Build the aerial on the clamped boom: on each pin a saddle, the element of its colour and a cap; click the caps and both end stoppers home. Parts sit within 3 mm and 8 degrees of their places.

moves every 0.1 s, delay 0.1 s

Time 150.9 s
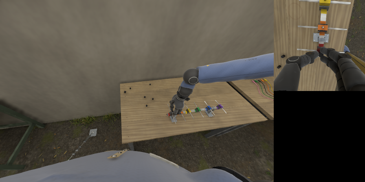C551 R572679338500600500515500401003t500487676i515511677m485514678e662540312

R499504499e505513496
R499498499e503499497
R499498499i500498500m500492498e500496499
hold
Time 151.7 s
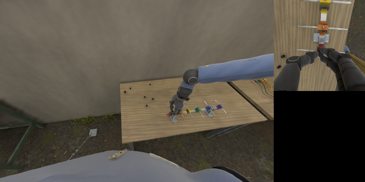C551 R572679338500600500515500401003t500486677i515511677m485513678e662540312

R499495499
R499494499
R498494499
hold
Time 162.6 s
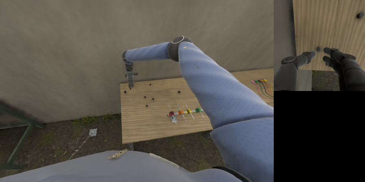C551 R479697428500600499515499401023t500477676i515522678m485522678e554561362

R499509502
R501506500
R501503499
R500502499
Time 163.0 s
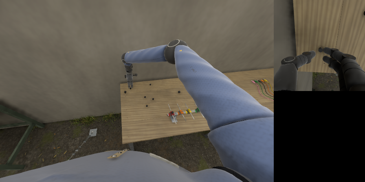C551 R478701430500600500515500401023t500477676i515522678m485522678e549565362

hold
R499500499
hold
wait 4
R500499498
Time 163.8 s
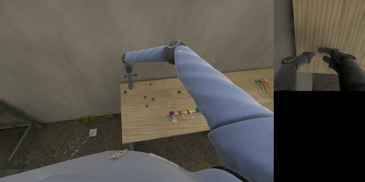C551 R478701430500600500515500401023t500477676i515522678m485522678e550566362

R501499498
hold
hold
hold
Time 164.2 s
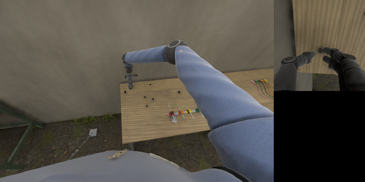C551 R478702430500600500515500401023t500477676i515522678m485522678e550566362

R499503499
R499507499
R500513499
R500516499t500503500i500496500m500496500
R500515499t500504500i500495500m500495500
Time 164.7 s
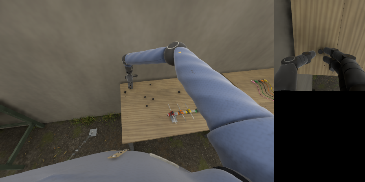C551 R478705430500600500515500401023t500477676i515522678m485522678e549568362

R499510499t500504500i500495500m500495500
R499504499t500504500i500495500m500495500
R499501498t500504500i500495500m500495500
Rt500504501i500494500m500495500
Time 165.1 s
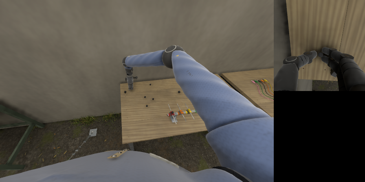C551 R478710430500600500515500401013t500481676i515517678m485517678e548572361

Rt500504500i500494500m500494500
Rt500499500i500494500m500499500
Rt500503499i500498499m500497499
R500498499t500507497i500497498m500495498
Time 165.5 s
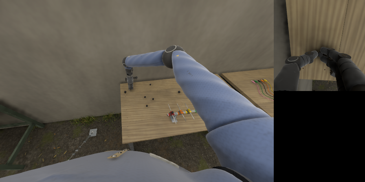C551 R478710430500600500515500401007t500483677i515511679m485513679e548572361

R503490497t500511496i500496497m500493497
R509481492i500494497
R525477479m500492497
R541479467
